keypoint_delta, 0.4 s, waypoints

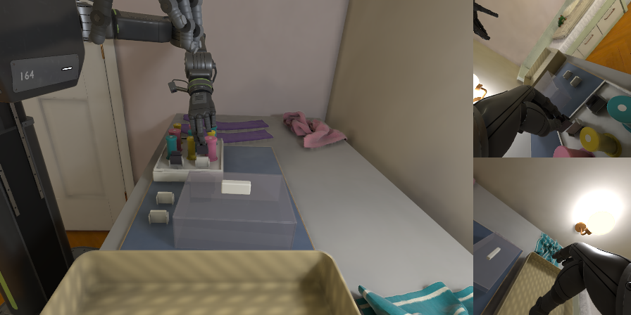R -91 9 285, 0 100 0, 99 0 -13, 81, tips 13 -10 103, 18 89 104, 3 90 105, -11 90 102, -24 88 86. L -78 250 610, 16 98 -9, -3 10 99, 0, tips 13 -33 104, 20 -44 105, 6 -45 105, -8 -35 47, -18 -35 43. Base. Camera 1143, 2 43 90, 100 -5 0

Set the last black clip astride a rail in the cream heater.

R500500500500500500500500500 L495503495507500505507500505t502485494i498508497m499507497r500500500l500501501 B500501500
